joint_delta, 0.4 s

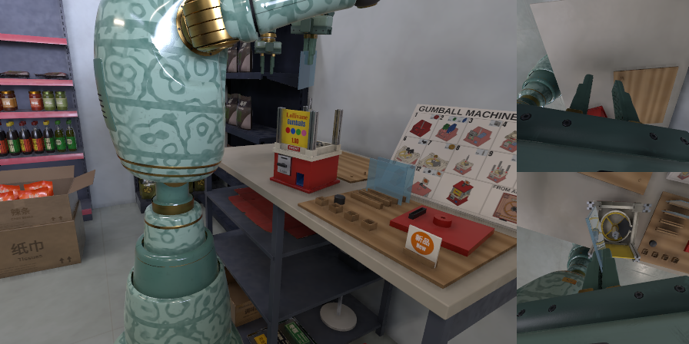R joints 111 32 -80 108 147 -119 89, 411 -89 1208, 6 11 -99, 51 -86 -6, 2. L joints 111 52 -88 84 148 -133 -25, 507 340 1187, 0 0 -100, 95 -30 0, 30. Torso joints 376. Base. Camera -174 -877 1143, 45 84 -29, 88 -47 3

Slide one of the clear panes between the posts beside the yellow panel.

R505414431498453551673498 L500500500501500501500500
